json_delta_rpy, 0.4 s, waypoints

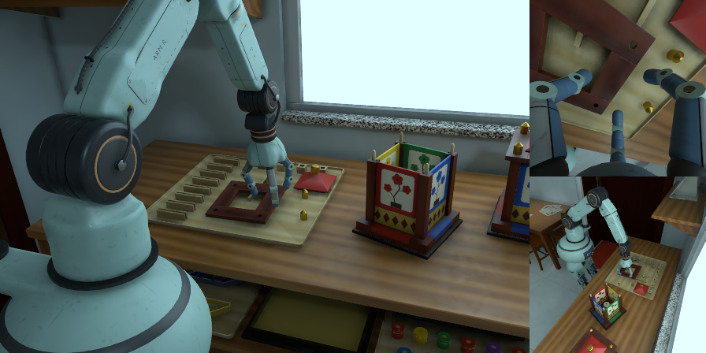R 506 -73 56, 8 -4 -100, -1 -100 4, 76, tips 0 -46 147, 40 23 147, -40 23 147. Base. Camera -532 -498 660, 82 35 -45, 36 -93 -6

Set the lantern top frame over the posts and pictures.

{"arm": {"position": {"x": 0.2, "y": 0.0, "z": -29.3}, "rotation": {"roll": 0.1, "pitch": -0.5, "yaw": 0.0}, "grip": 0.54, "thumb": {"thumb_x": 0.0, "thumb_y": -0.1, "thumb_z": 0.0}, "index": {"index_x": 0.3, "index_y": 0.1, "index_z": 0.0}, "middle": {"middle_x": -0.1, "middle_y": 0.2, "middle_z": 0.0}}}
